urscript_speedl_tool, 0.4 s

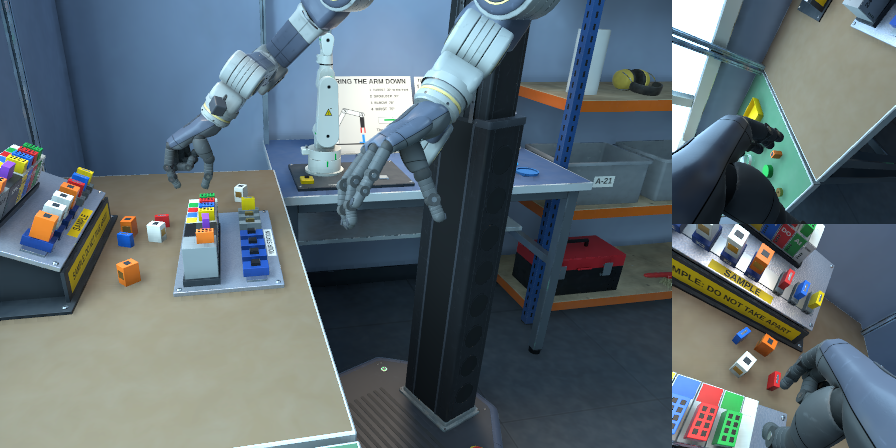R -280 336 949, 0 100 1, -100 0 1, 24, tips 15 19 124, 15 74 125, 6 43 74, -10 41 65, -21 39 59. L 78 241 577, 8 92 -38, 98 0 19, 96, tips 15 12 123, 21 -106 124, 4 -106 125, -13 -107 122, -28 -104 102. Base. Camera 1244, 1 40 91, 100 -3 0

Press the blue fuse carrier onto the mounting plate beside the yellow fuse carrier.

speedl(in_tool([0.124, 0.187, 0.031, 0.00, 0.00, 0.38]), a=5) # right
rq_move(190) # right
set_thumb([0.000, 0.000, 0.000]) # right
set_index([0.000, 0.000, 0.000]) # right
set_middle([0.000, 0.000, 0.000]) # right
set_ring([0.000, 0.000, 0.000]) # right
set_little([0.000, 0.000, 0.000]) # right
speedl(in_tool([0.000, 0.000, 0.000, 0.00, 0.00, 0.00]), a=5) # left
rq_move(0) # left
set_thumb([0.000, 0.000, 0.000]) # left
set_index([0.000, 0.000, 0.000]) # left
set_middle([0.000, 0.000, 0.000]) # left
set_ring([0.000, 0.000, 0.000]) # left
set_little([0.000, 0.000, 0.000]) # left
set_base([0.000, 0.000, 0.000])
